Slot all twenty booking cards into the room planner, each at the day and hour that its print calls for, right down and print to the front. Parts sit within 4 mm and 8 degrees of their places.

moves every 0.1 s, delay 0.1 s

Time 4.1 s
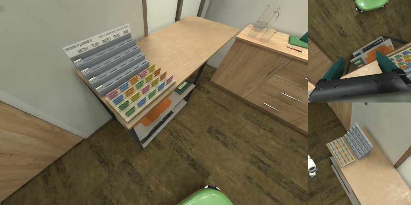C558 R598532311500600500408500460094e640494239 E476557

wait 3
Re501498500
Re502496500
R500501500e503494500
Re503494500
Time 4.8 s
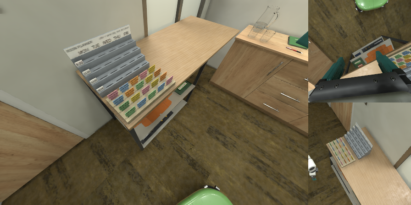C558 R598535311500600500408500460094e640496239 E476557

Re503493500
Re504493500
Re504492500
Re504491500
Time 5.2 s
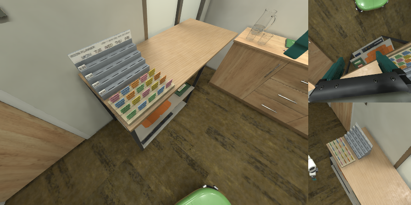C558 R598542311500600500409500460094e642500239 E476557

Re504491500
Re504490500
Re504490500
Re503491500
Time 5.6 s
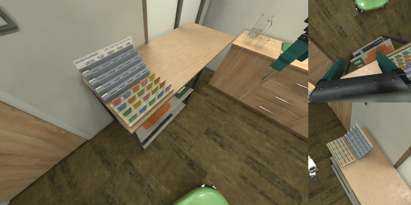C558 R598553311500600500408500460094e644505239 E476557

Re503492500
Re503492500
Re503491500
Re503491500
